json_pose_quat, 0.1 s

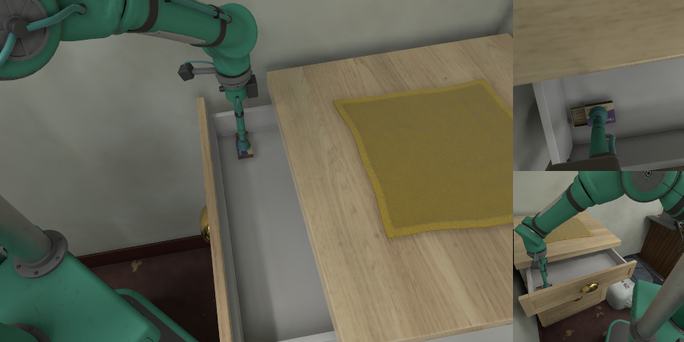R 38 611 743, 0 0 -100, 71 -71 0, 0. Camera 442 183 1424, -40 45 -80, 81 58 -7
{"arm": {"position": [0.038, 0.611, 0.743], "rotation": [0.000, -0.924, -0.383, 0.000], "gripper": 0.000}}

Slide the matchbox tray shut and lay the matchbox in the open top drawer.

{"arm": {"position": [0.034, 0.617, 0.743], "rotation": [0.000, -0.923, -0.385, 0.000]}}
